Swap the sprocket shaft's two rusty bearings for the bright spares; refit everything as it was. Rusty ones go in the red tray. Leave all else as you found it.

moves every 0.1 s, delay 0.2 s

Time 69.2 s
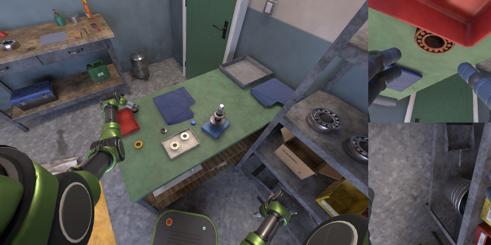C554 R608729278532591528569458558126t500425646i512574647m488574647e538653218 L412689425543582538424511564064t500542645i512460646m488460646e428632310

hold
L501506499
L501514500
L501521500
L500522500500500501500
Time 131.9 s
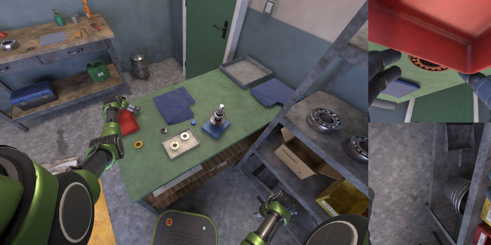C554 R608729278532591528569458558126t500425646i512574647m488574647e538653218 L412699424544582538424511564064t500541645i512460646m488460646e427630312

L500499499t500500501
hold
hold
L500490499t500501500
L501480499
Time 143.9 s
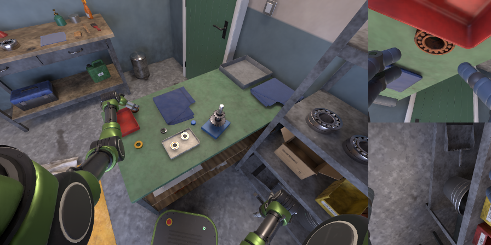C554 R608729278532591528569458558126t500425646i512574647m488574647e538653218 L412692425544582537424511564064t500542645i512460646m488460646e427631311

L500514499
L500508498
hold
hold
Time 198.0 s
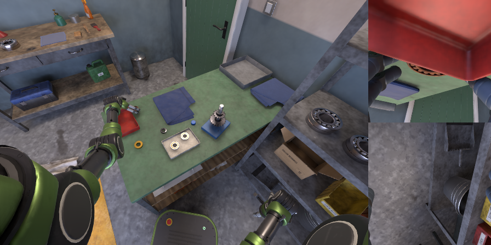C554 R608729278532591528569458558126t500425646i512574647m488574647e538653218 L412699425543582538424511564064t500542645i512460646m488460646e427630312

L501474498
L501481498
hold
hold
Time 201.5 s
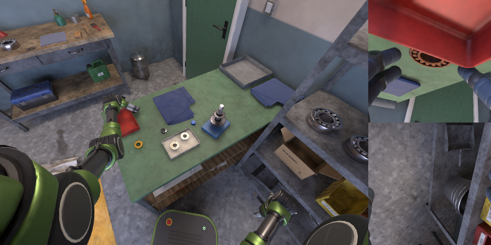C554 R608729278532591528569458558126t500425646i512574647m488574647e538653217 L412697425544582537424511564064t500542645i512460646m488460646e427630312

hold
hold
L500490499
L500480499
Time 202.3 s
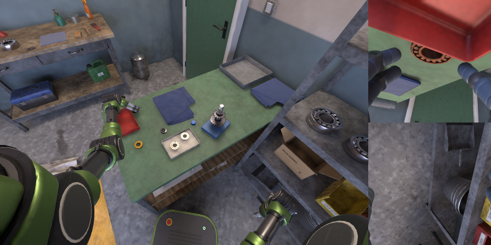C554 R608729278532591528569458558126t500425646i512574647m488574647e538653218 L412691425543582538424511564064t500542645i512460646m488460646e427631311

hold
hold
L500498499
hold
L500502498
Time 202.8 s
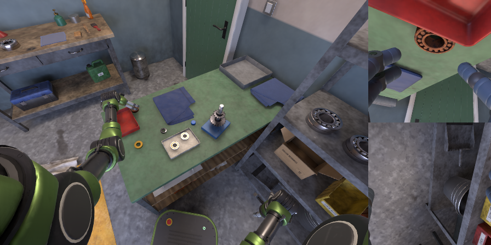C554 R608729278532591528569458558126t500425646i512574647m488574647e538653218 L412690425543582537424511564064t500542645i512460646m488460646e428631311

L500509498
L500516498
L500520499
L500519499
L501515499
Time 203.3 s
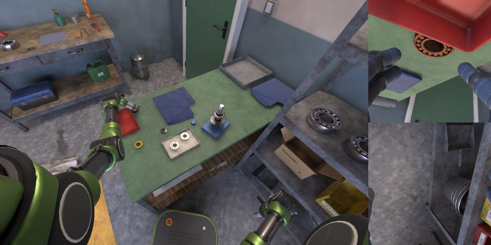C554 R608729278532591528569458558126t500425646i512574647m488574647e538653218 L412693425543582537424511564064t500542645i512460646m488460646e427631311

L501510498
L501505499
hold
hold
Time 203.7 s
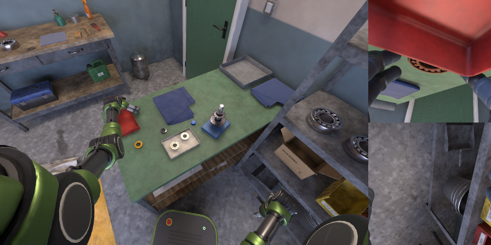C554 R608729278532591528569458558126t500425646i512574647m488574647e538653218 L412699424543582537424511564064t500542645i512460646m488460646e427630312

hold
L500490499
L500480499
L500473499
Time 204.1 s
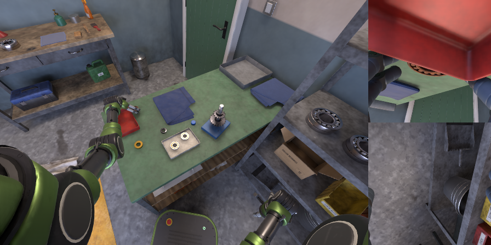C554 R608729278532591528569458558126t500425646i512574647m488574647e538653218 L412698425543582537424511564064t500542645i512460646m488460646e427630312

L501474498
L501481498
hold
hold
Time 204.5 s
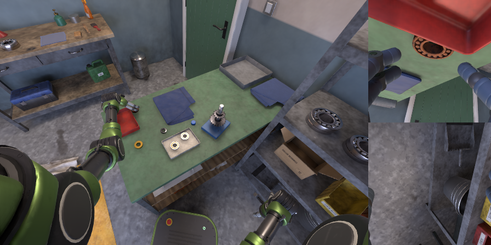C554 R608729278532591528569458558126t500425646i512574647m488574647e538653218 L412691424543582538424511564064t500542645i512460646m488460646e428631310

hold
hold
L500505499
L501513499501500500500
L501519499
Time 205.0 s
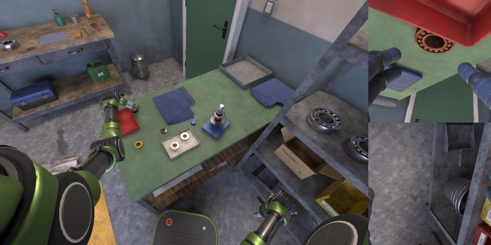C554 R608729278532591528569458558126t500425646i512574647m488574647e538653218 L412690424543582537424511564064t500542645i512460646m488460646e428631310

L501520499
L500517499
L500513499
L500508499
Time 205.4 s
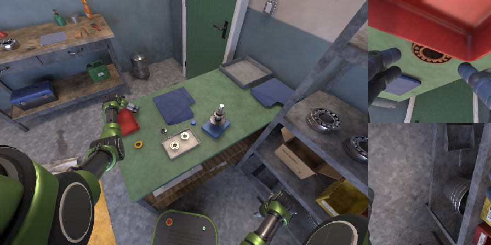C554 R608729278532591528569458558126t500425646i512574647m488574647e538653218 L412697425543582538424511564064t500542645i512460646m488460646e427630311

hold
hold
hold
L501489499
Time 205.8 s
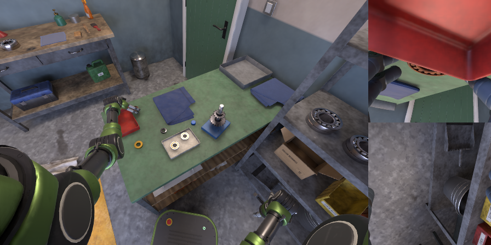C554 R608729278532591528569458558126t500425646i512574647m488574647e538653218 L412699425543582538424511564064t500542645i512460646m488460646e427630312

L501480499
L501473499
L501474498
L500481499
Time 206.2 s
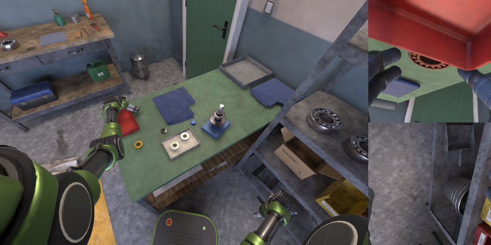C554 R608729278532591528569458558126t500425646i512574647m488574647e538653217 L412693425543582538424510564064t500542645i512460646m488460646e427631311

L500489499
hold
hold
hold
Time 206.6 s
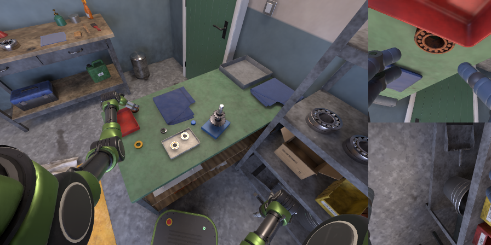C554 R608729278532591528569458558126t500425646i512574647m488574647e538653218 L412690425543582538424511564064t500542645i512460646m488460646e428632310

L501506499
L501513499
L501519499
L500520499
L500517499
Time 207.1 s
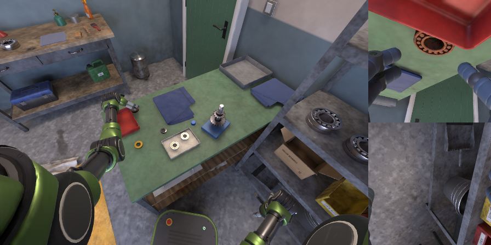C554 R608729278532591528569458558126t500425646i512574647m488574647e538653218 L412693425543582538424511564064t500542645i512460646m488460646e427631311

L500513499
hold
hold
L500500499
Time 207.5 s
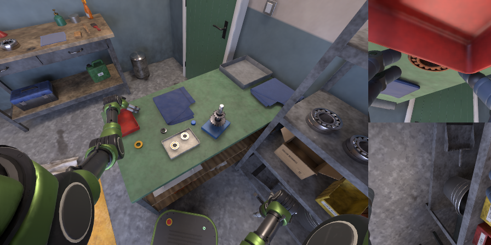C554 R608729278532591528569458558126t500425646i512574647m488574647e538653218 L412699425543582538424511564064t500542645i512460646m488460646e427630312

hold
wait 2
L501490499
L501480498
L501474499
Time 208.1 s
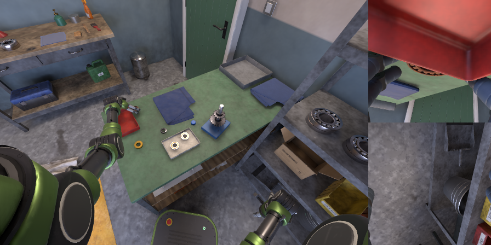C554 R608729278532591528569458558126t500425646i512574647m488574647e538653218 L412698425543582538424511564064t500542645i512460646m488460646e427630312

L501474498
L501481499
hold
hold
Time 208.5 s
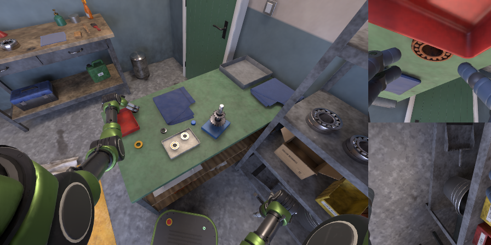C554 R608729278532591528569458558126t500425646i512574647m488574647e538653218 L412691425543582538424510564064t500542645i512460646m488460646e428632310

hold
L500498499
hold
L500502499
L500509498
L500516499
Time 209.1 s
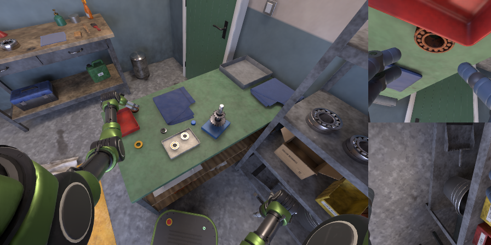C554 R608729278532591528569458558126t500425646i512574647m488574647e538653218 L412690425543582538424511564064t500542645i512460646m488460646e428632310

L500520498499500500500
L500518499
L500515499
L501510499
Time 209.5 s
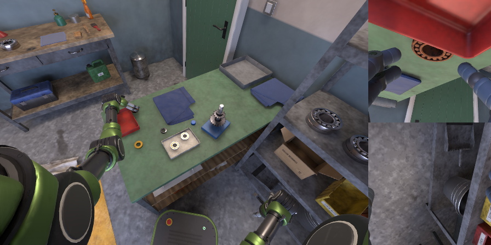C554 R608729278532591528569458558126t500425646i512574647m488574647e538653218 L412696425543582537424511564064t500542645i512460646m488460646e427630312

hold
L501501498
hold
hold
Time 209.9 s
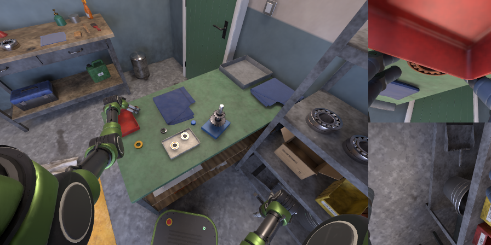C554 R608729278532591528569458558126t500425646i512574647m488574647e538653218 L412699425543582537424511564064t500542645i512460646m488460646e427629312

L500499499
hold
hold
L500490499
L500481499
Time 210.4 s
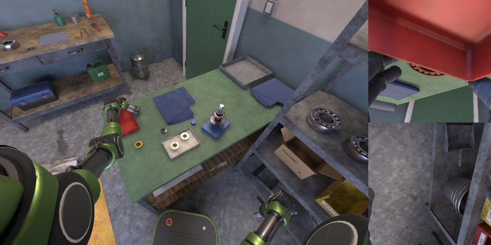C554 R608729278532591528569458558126t500425646i512574647m488574647e538653218 L412699425543582537424511564064t500542645i512460646m488460646e427629312

L501474499
L501474499
L501481499
hold
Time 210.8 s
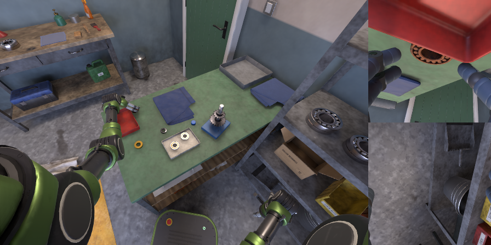C554 R608729278532591528569458558126t500425646i512574647m488574647e538653218 L412692424543582537424511564064t500542645i512460646m488460646e427631311

L500495499
hold
hold
hold
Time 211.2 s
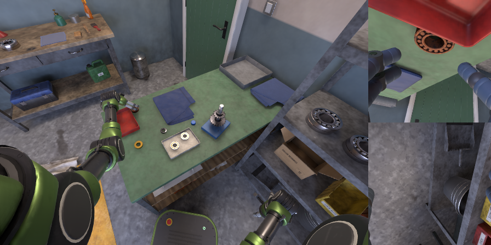C554 R608729278532591528569458558126t500425646i512574647m488574647e538653218 L412690425543582537424511564064t500542645i512460646m488460646e427631311

L501506499
L501513499501500500500
L501519499
L501519499
L501517499
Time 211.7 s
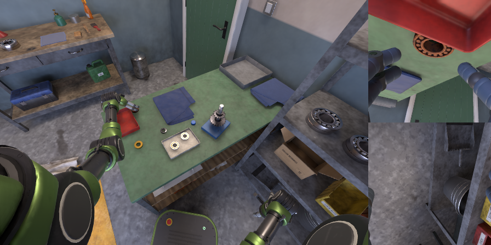C554 R608729278532591528569458558126t500425646i512574647m488574647e538653218 L412693425543582538424511564064t500542645i512460646m488460646e427631311

L501513499
L501508498
hold
L500500499
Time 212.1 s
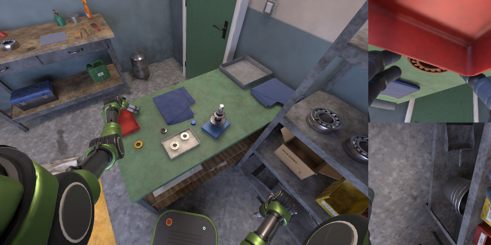C554 R608729278532591528569458558126t500425646i512574647m488574647e538653218 L412699425543582538424511564064t500542645i512460646m488460646e427630312

L500499499
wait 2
L500490499
L500481499
L500473499
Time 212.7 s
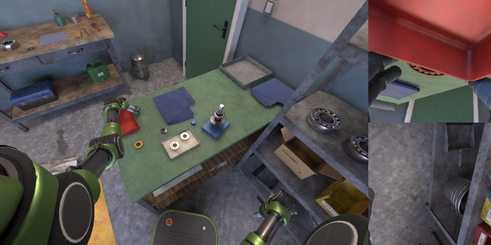C554 R608729278532591528569458558126t500425646i512574647m488574647e538653218 L412698425543582538424511564064t500542645i512460646m488460646e427630312

L501474499
L501480499
hold
hold
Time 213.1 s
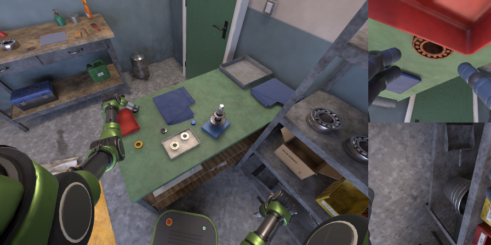C554 R608729278532591528569458558126t500425646i512574647m488574647e538653218 L412690425543582538424511564064t500542645i512460646m488460646e428631310

hold
hold
L500506499
L501513499
L501519499
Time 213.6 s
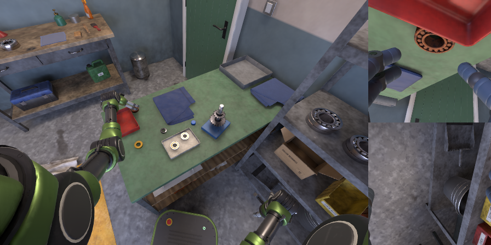C554 R608729278532591528569458558126t500425646i512574647m488574647e538653218 L412690425543582538424511564064t500542645i512460646m488460646e428631310

L501520499
L501517499
L500513498
L500508498
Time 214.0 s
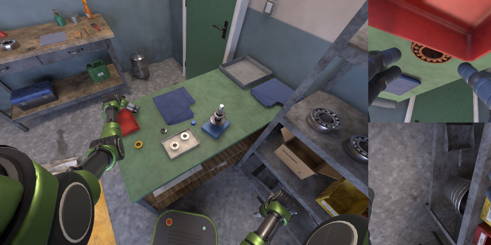C554 R608729278532591528569458558126t500425646i512574647m488574647e538653218 L412696425543582538424511564064t500542645i512460646m488460646e427630312

hold
hold
hold
L501490499
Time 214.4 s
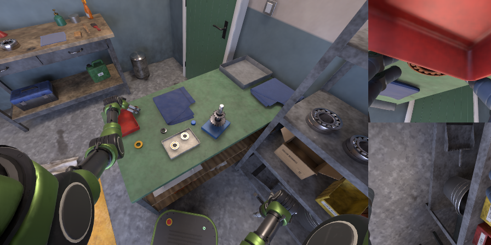C554 R608729278532591528569458558126t500425646i512574647m488574647e538653218 L412699425543582538424511564064t500542645i512460646m488460646e427630312

L501480499
L501473499
L501473499
L501481499
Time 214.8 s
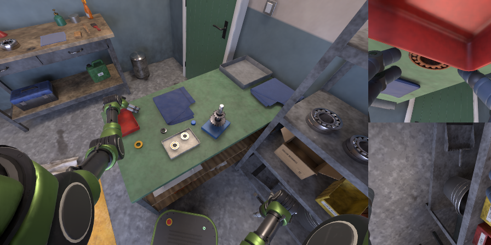C554 R608729278532591528569458558126t500425646i512574647m488574647e538653217 L413693425543582538424511564064t500542645i512460646m488460646e427631311

L500489499
hold
hold
hold
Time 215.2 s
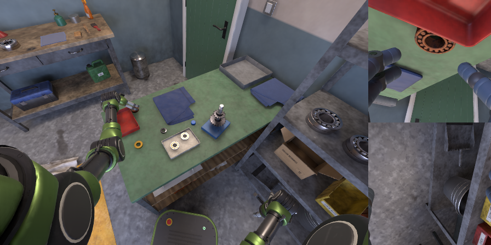C554 R608729278532591528569458558126t500425646i512574647m488574647e538653218 L412690425543582538424511564064t500542645i512460646m488460646e428632310

L500505499
L500512498
L500518498
L500520498
L500517499
